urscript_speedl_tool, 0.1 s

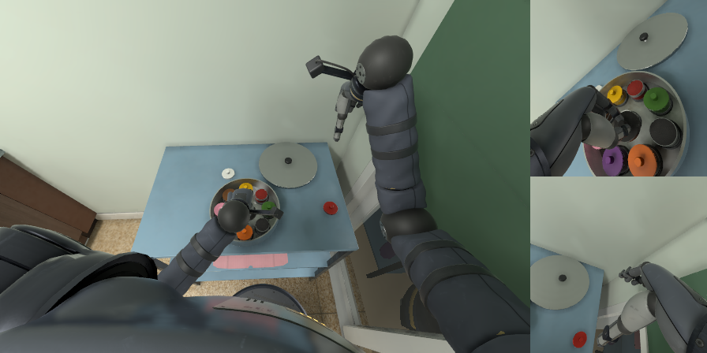R 193 346 418, 0 100 0, 27 0 96, 96, tips 15 -12 123, 21 106 124, 4 106 125, -13 107 122, -28 104 102. L -59 620 291, -1 100 1, 1 1 -100, 0, tips 20 -37 124, 16 -58 125, 7 -45 63, -10 -43 56, -22 -42 51. Base. Camera 719, 0 82 57, 100 0 0

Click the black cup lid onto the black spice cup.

speedl(in_tool([0.000, 0.000, 0.000, 0.00, 0.00, 0.00]), a=5) # right
rq_move(0) # right
set_thumb([0.000, 0.000, 0.000]) # right
set_index([0.000, 0.000, 0.000]) # right
set_middle([0.000, 0.000, 0.000]) # right
set_ring([0.000, 0.000, 0.000]) # right
set_little([0.000, 0.000, 0.000]) # right
speedl(in_tool([0.118, 0.061, 0.026, 0.02, 0.00, 0.09]), a=5) # left
rq_move(255) # left
set_thumb([-0.010, -0.001, -0.001]) # left
set_index([0.000, 0.000, 0.000]) # left
set_middle([0.000, 0.000, 0.000]) # left
set_ring([0.000, 0.000, 0.000]) # left
set_little([0.000, 0.000, 0.000]) # left
set_base([0.000, 0.000, 0.00])
